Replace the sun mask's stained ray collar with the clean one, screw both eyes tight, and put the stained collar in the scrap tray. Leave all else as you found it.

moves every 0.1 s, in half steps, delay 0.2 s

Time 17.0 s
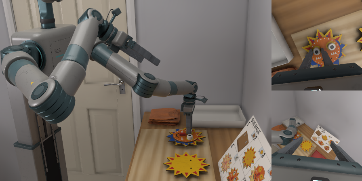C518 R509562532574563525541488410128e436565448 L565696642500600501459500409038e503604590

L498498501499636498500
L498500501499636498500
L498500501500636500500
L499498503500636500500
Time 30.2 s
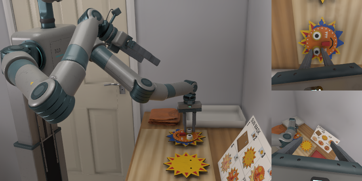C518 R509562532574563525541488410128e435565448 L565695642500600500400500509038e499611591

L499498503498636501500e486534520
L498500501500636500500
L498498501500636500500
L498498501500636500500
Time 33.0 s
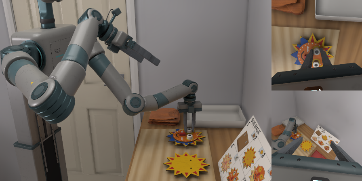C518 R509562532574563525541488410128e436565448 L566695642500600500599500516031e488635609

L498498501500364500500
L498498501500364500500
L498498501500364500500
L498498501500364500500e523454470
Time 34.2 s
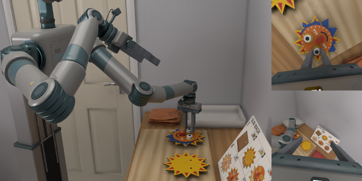C518 R509562532574563525541488410128e436565448 L565695642500600500411500546031e498614593

L498498501500364500500
L498498501500364500500
L498498501498364501500
L498498501500364500500
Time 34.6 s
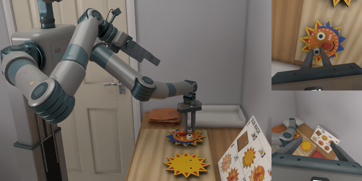C518 R509562532574563525541488410128e436565448 L565695642500600500406500465031e501607590

L498498501500364500500
L498498501500372500500
L498498501499410498500
L498498501499454498500
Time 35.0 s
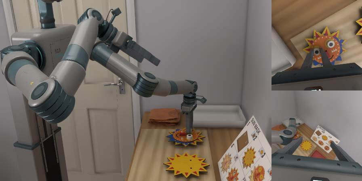C518 R509562532574563525541488410128e436565448 L565695642500600501463500407031e504602589

hold
hold
hold
L498498501500546500510e502504506
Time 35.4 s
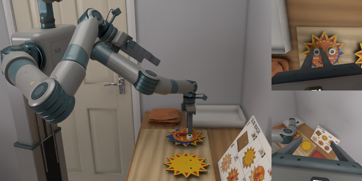C518 R509562532574563525541488410128e436565448 L565695642500600500502500400031e505600589

L498498501500592500507
L498498501500626500500
L498498501500634500500
L499498503498636501500
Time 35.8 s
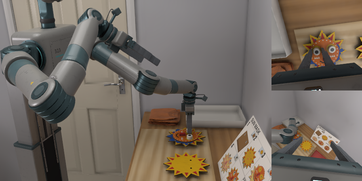C518 R509562532574563525541488410128e436565448 L565695642500600500479500402038e504600589

L499498503498636501500
L499500503498636501500
L498500501500636500500e487530510
L498498501500636500500
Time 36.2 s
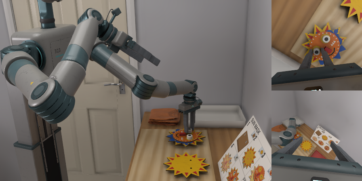C518 R509562532574563525541488410128e435565448 L566695642500600500414500449038e502606590

L498498501500636500500
L499498503500636500500
L499500503498636501500
L498500501498636501500
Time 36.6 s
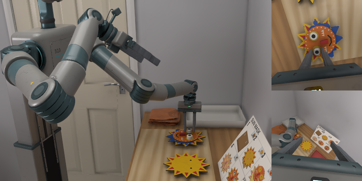C518 R509562532574563525541488410128e435565448 L566695642500600501404500529038e499612592

L498498501498634501500
L498498501499634498500e483536522
L499498503499636498500
L499500503500636500500
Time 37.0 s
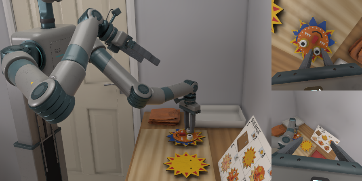C518 R509562532574563525541488410128e435565448 L566695642499600500457499590038e495619595

L499500503500628500500
L496500501498590501500
L496498501498538501486
L498498501500466500500e511484489
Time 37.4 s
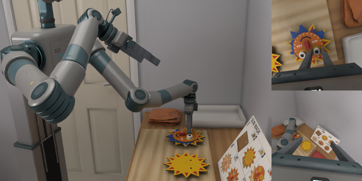C518 R509562532574563525541488410128e435565448 L566695642500600501537499593038e492626600

L498498501500412500500
L500498500499378498500
L500498500499366498500
L500498500500362500500
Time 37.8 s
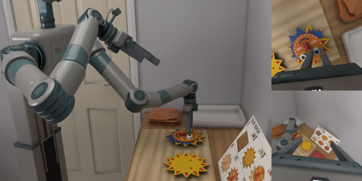C518 R509562532574563525541488410128e435565448 L565695642500600500534500594031e492626599

L498498501500364500500e525454477
L498498501500364500500
L498498501500364500500
L498498501500364500500
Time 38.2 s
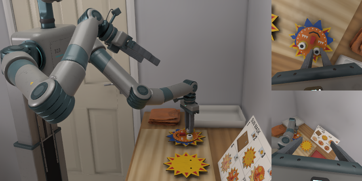C518 R509562532574563525541488410128e436565448 L565695642500600500454500589031e495619595

L498498501500364500500
L498498501500364500500
L498498501500364500500
L498498501500364500500e521462494
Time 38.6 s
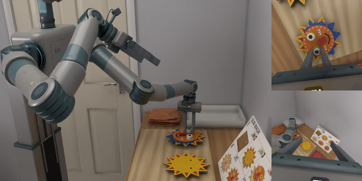C518 R509562532574563525541488410128e436565448 L565695642500600500403500526031e499612592

L498498501500364500500
L498498501500364500500
L498498501500364500500
L498498501500364500500
